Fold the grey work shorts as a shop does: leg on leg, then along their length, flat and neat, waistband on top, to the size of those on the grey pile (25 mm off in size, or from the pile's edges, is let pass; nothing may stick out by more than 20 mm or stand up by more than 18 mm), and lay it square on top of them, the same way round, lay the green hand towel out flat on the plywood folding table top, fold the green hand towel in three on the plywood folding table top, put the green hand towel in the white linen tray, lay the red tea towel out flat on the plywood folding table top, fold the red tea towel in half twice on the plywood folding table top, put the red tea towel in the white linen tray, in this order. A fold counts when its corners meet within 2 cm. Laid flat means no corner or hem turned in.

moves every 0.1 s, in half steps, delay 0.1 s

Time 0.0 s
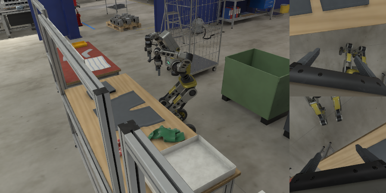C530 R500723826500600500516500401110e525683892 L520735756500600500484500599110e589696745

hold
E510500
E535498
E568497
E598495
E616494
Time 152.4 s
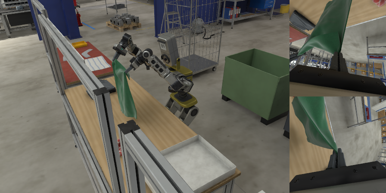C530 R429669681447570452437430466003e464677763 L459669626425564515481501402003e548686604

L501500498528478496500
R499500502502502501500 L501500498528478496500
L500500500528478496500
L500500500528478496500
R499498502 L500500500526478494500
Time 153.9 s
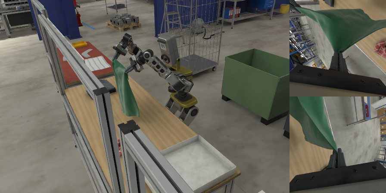C530 R428669682444570455438429466003e465676763 L459669626423562516542568439003e550686603

R500500503502502501500 L500500500526478494500
R500500503 L501500498528478496500
L501500498528478496500
R499500502 L501500498526478494500
L500500500525478496500
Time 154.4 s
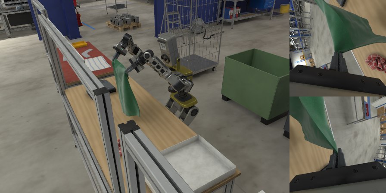C530 R428669683444570456438429467003e465676763 L459669625423562517554577466003e550686603

R499500502502502501500 L500500500526478494500
R499500502 L500500500528478496500
L500500500528478496500
L501500498526478494500
R499498502 L501500498526478494500
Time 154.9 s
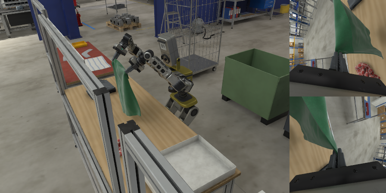C530 R428669683443570457438429467003e465676763 L459669625423561516562578502003e551686602

R499498502502502501500 L500500500528478496500
R500500503e505492504 L500500500528478496500
L500500500525480496500
R499500502 L502498501514488498500
hold
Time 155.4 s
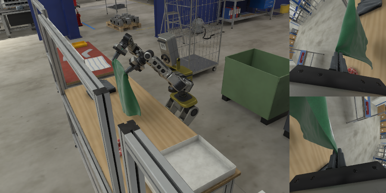C530 R428669684442570458438429467003e465675763 L459669625422561515562571533003e552686602

hold
hold
hold
hold
hold
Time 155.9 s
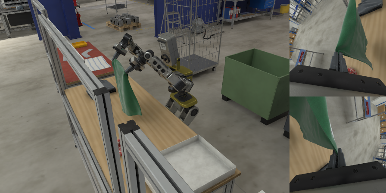C530 R428669684442570458438429467003e465675763 L459669625422561515562571533003e552686602

hold
hold
hold
hold
hold
hold
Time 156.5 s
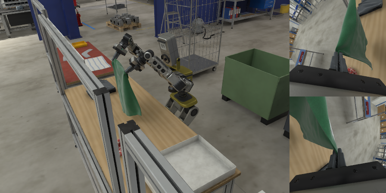C530 R428669684442570458438429467003e465675763 L459669625422561515562571533003e552686602

R500498500 L500502500
R501490498499500502500 L499510502489506502500
R504484495499500504500 L498518503475514504500
R505480494498500506500 L498522503471516506500
R505482494496500505500 L498524506471516506500e513506492
R506482492496500505500 L498524506469516505500
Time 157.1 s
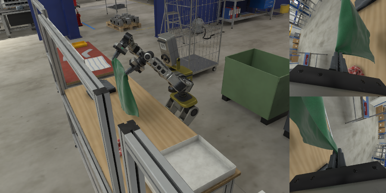C530 R428667683441569458439428467003e466674762 L459672626422561513562576520003e553687601

R505482494498500506500 L498522506471518506500
R505482494498500506500 L497524508471518506500
R504484491 L497522508471516506500
R504484491496500505500 L496520509469516505500
R506484492496500505500 L494520508469518505500
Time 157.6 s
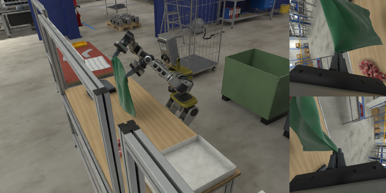C530 R430661681438565456443424469003e468672760 L458679628420559508558580485003e555690599

R506484492496500505500 L496522509471518506500
R506484492498500506500 L497522508471516506500
R506486492498500506500 L496520509471516506500
R506486492 L495522511471516506500
R504486491496500505500 L495522511471516506500
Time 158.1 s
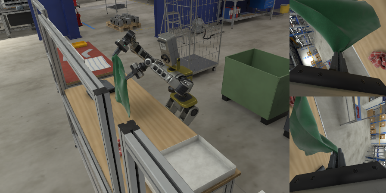C530 R431657678435561455447421471003e470670758 L457685630418557504548574453003e555692598

R505488489498500506500 L496520509469518505500
R506488492498500506500 L496520512471518506500
R507488490 L495522511471516509500
R507488487498502503500 L493524513473518513500
R507488487499504504500 L495524514477520515500
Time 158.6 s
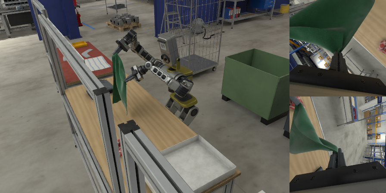C530 R433654676432557454450418472003e472669756 L455691633415552502534560427003e556695596

R508488489499502504500 L494524515477520515500
R509488487499502504500 L493522517477520515500
R508488486499502504500 L490522517477518515500
R508490486499502504500 L490524517475518517500
R509490487499504504500 L491524519475520517500
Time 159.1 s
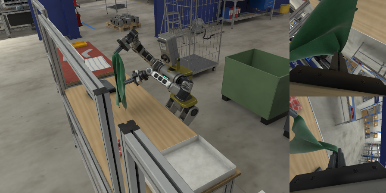C530 R435651672429555455452416474003e474667752 L453697638409540508511544411003e558701594

R509490487 L493524520477520515500e506516495
R509490484500502503500 L490522520477520515500e505510496
R509490484501502506500 L489522522477520515500e501516496
R509492484501502506500 L489522522477518515500e495520496
R509494484499502504500 L489522522475518517500e495520496
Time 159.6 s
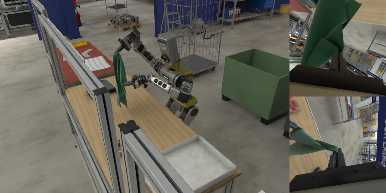C530 R437648668426552457454415475003e478665748 L451704643406529518489522403003e559706592

R510494483499504504500 L488522523475520517500e494516498
R511494485 L489522522478518514524
R507496490 L495514514487512508500
L502504504495504504538
L512500497
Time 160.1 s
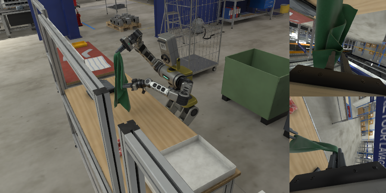C530 R440647664424550459456414476003e481664743 L448709649406521528472500404027e557710592

L520502492
L528504488
L534506487
L537508487
L537508487500500500503
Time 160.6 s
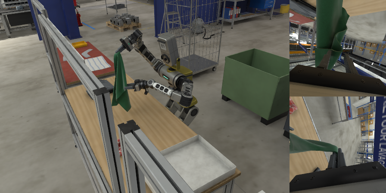C530 R440647664424550459456414476003e481664743 L454710646406521527472500404041e564711590

L537508487
L537510487
L535510486
L535508486
L537508487
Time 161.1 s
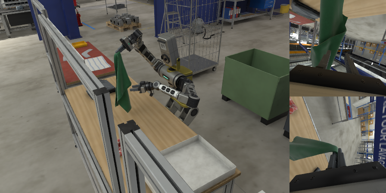C530 R440647664424550459456414476003e481664743 L464712643406521527472500404044e576714589

L534508487
L520506492
L507502497
hold
hold
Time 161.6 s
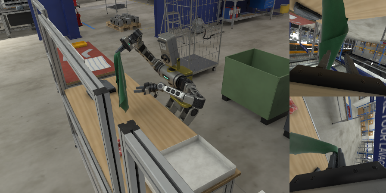C530 R440647664424550459456414476003e481664743 L471714640406521527472500404044e584716589

hold
hold
hold
hold
hold
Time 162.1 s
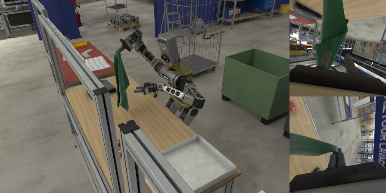C530 R440647664424550459456414476003e481664743 L471714640406521527472500404044e584716589

hold
hold
hold
hold
hold
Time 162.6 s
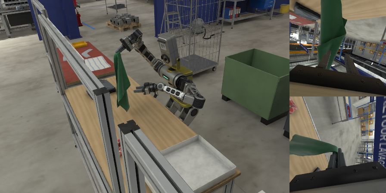C530 R440647664424550459456414476003e481664743 L471714640406521527472500404044e584716589

hold
hold
hold
hold
hold
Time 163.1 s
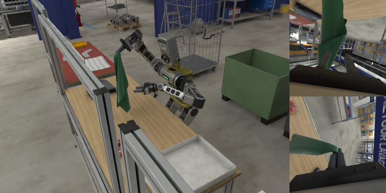C530 R440647664424550459456414476003e481664743 L471714640406521527472500404044e584716589

hold
hold
hold
hold
hold
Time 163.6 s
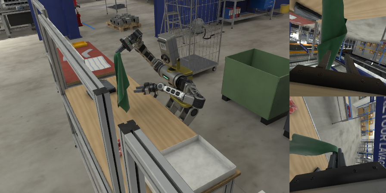C530 R440647664424550459456414476003e481664743 L471714640406521527472500404044e584716589

hold
hold
hold
hold
hold
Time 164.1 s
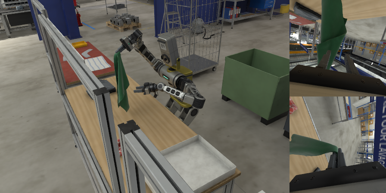C530 R440647664424550459456414476003e481664743 L471714640406521527472500404044e584716589

hold
hold
hold
hold
hold
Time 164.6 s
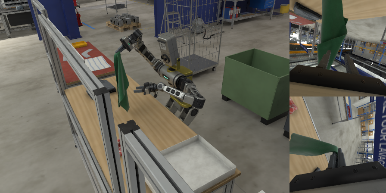C530 R440647664424550459456414476003e481664743 L471714640406521527472500404044e584716589

hold
hold
hold
hold
hold
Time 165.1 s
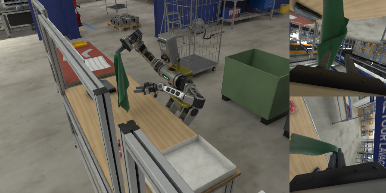C530 R440647664424550459456414476003e481664743 L471714640406521527472500404044e584716589

hold
hold
hold
hold
hold
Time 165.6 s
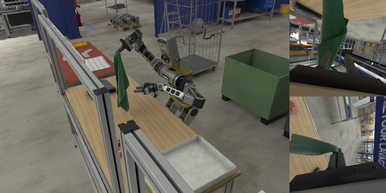C530 R440647664424550459456414476003e481664743 L471714640406521527472500404044e584716589

hold
hold
hold
hold
hold
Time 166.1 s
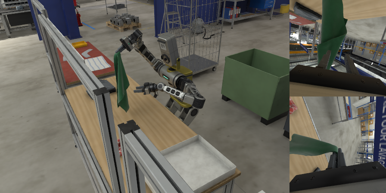C530 R440647664424550459456414476003e481664743 L471714640406521527472500404044e584716589

hold
hold
hold
hold
hold
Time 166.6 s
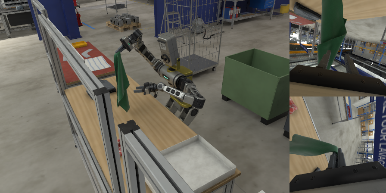C530 R440647664424550459456414476003e481664743 L471714640406521527472500404044e584716589

hold
hold
hold
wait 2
R498498499489508495500
R497498498478514489500
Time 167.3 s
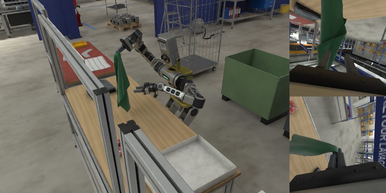C530 R440647664424550459455414477003e481664743 L471714640406521527472500404044e584716589

R496500495474516488500
R495500496472518487500
R495500496473518486500
R496500495475516487500
R496500495475516487500
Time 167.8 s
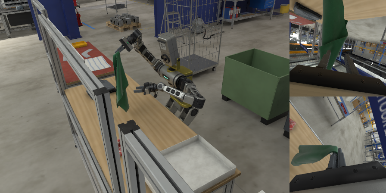C530 R439646663424550459443418507003e481664742 L471714640406521527472500404044e584716589

R495500496475516487500
R495500496475516487500
R495498494473518486500
R496498495473518486500
R496500495475516487500
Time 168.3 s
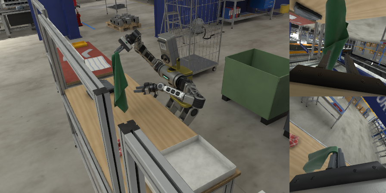C530 R437646662424550459436431535003e481665740 L471714640406521527472500404044e584716589

R496500495475516487500
R496500495475516487500
R496500495475516487500
R496500495474516488500
R496498495474518488500
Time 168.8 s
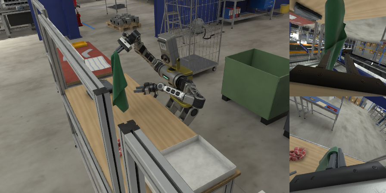C530 R436646660424550459436449557003e481665738 L471714640406521527472500404044e584716589

R496498495473518486500
R497500493473516486500
R496500495475516487500
R496500495475516487500
R497500493475516487500
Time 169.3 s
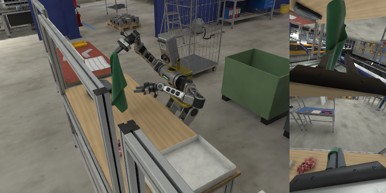C530 R435646659423550459443477579003e482666736 L471714640406521527472500404044e584716589

R497500493475516487500
R496500495475516487500
R496500495475518487500
R496498495473518486500
R497498493473516486500
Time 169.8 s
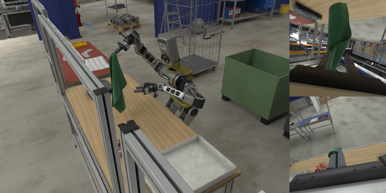C530 R434646657423550459455504589003e482666734 L471714640406521527472500404044e584716589

R497500493475516487500
R497500493475516487500
R497500493475516487500
R497500493475518487500
R499500492474518488500
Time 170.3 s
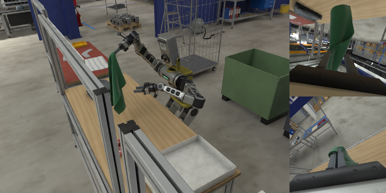C530 R433646655424550459472531591003e483667731 L471714640406521527472500404044e584716589

R499498492474516488500
R496498492475516487500
R496500492473516486500
R499500492473516486500
R497500493475516487500
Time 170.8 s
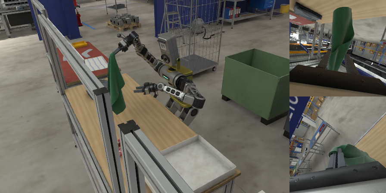C530 R433646653423550459490553584003e485667728 L471714640406521527472500404044e584716589

R497500493477516488500
R499500494486510492500
hold
hold
hold
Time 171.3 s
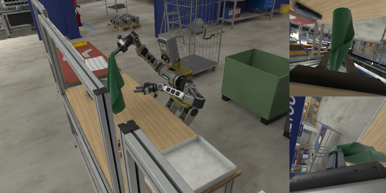C530 R432646652424550459503566575003e487668726 L471714640406521527472500404044e584716589

hold
hold
hold
hold
hold
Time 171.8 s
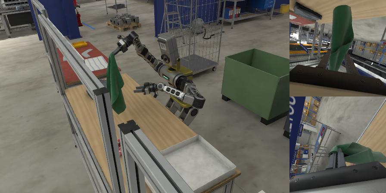C530 R432646652424550459503566575003e487668726 L471714640406521527472500404044e584716589

hold
hold
hold
hold
hold
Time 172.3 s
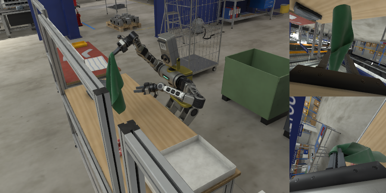C530 R432646652424550459503566575003e487668726 L471714640406521527472500404044e584716589

hold
hold
hold
hold
hold
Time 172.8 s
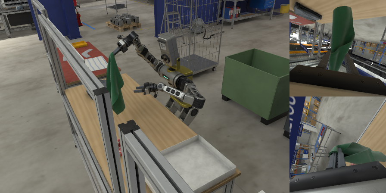C530 R432646652424550459503566575003e487668726 L471714640406521527472500404044e584716589

hold
hold
hold
hold
hold
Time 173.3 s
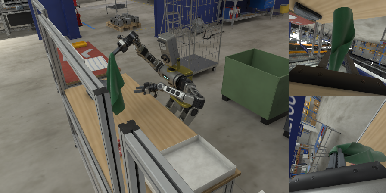C530 R432646652424550459503566575003e487668726 L471714640406521527472500404044e584716589

hold
hold
hold
hold
hold
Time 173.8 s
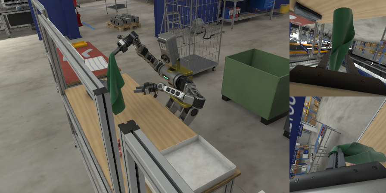C530 R432646652424550459503566575003e487668726 L471714640406521527472500404044e584716589

hold
hold
hold
hold
hold
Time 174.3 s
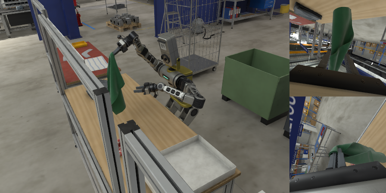C530 R432646652424550459503566575003e487668726 L471714640406521527472500404044e584716589

hold
hold
hold
hold
hold
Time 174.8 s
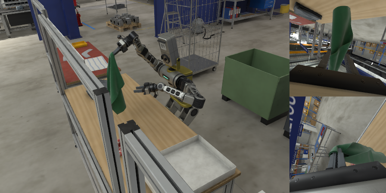C530 R432646652424550459503566575003e487668726 L471714640406521527472500404044e584716589

hold
hold
hold
R502500501511492505500
R500500503522484514500
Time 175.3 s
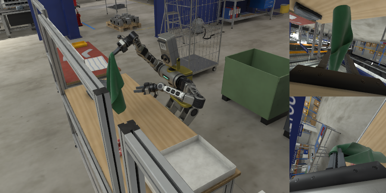C530 R432646652424550459502565576003e487668726 L471714640406521527472500404044e584716589

R500498503527482514500
R500500503528482516500
R503500500528482516500
R502500501528482516500
R502498501528482516500
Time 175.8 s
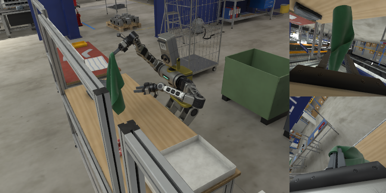C530 R433646652424550459480542588003e486667727 L471714640406521527472500404044e584716589

R500498503528482516500
R503500502527482514500
R503500502527482514500
R502500501528482516500
R502500501528482516500
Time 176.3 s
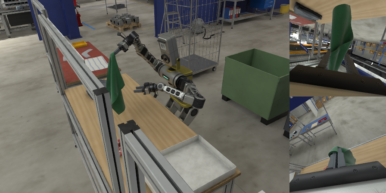C530 R433646653424550459460514591003e485667728 L471714640406521527472500404044e584716589

R502500501528480516500
R502498504528480516500
R502498504527482514500
R502500501527482514500
R502500501528482516500
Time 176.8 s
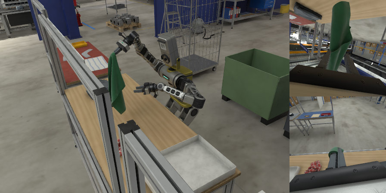C530 R434646653424550458445483581003e485667730 L471714640406521527472500404044e584716589

R502500501528482516500
R503500502527482514500
R503500502527482514500
R502500504528482516500
R500500503528482516500
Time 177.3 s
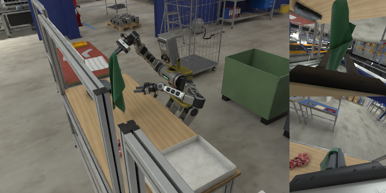C530 R434646654424549458436455562003e485666731 L471714640406521527472500404044e584716589

R502500501529482514500
R502500501529482514500
R503500502527482514500
R502498504525482516500
R502498504525482516500
